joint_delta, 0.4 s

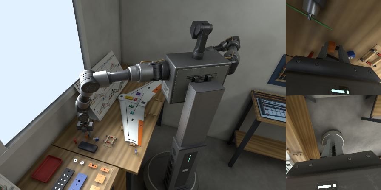R joints 95 43 -118 126 -68 -11 12, 402 -286 171, 0 0 -100, -37 -93 0, 12. L joints 59 98 -132 86 -17 8 -113, 94 719 32, 0 0 -100, -26 -96 0, 33. Torso joints 912. Base. Camera -838 576 1116, 75 -21 -62, -24 -97 4

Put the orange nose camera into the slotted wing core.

R497498502496500500498500 L506564667610325435707468 T501
